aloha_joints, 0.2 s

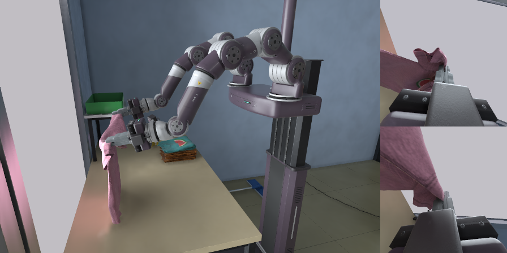R joints -6 45 56 46 8 -43 -94, 716 -139 368, 97 1 -25, 25 0 97, 6. L joints 11 53 39 57 -34 -50 111, 717 225 370, 94 -24 -23, 23 1 97, 3. Torso joints 959. Base. Camera 655 963 639, -25 -92 -30, -96 26 0
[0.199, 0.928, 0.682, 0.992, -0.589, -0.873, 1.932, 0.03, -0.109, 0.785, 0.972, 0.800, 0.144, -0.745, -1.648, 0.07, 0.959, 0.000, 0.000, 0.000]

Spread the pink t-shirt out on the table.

[0.212, 0.948, 0.704, 1.009, -0.606, -0.886, 1.920, 0.00, -0.110, 0.801, 0.998, 0.818, 0.139, -0.760, -1.635, 0.06, 0.959, 0.000, 0.000, 0.000]
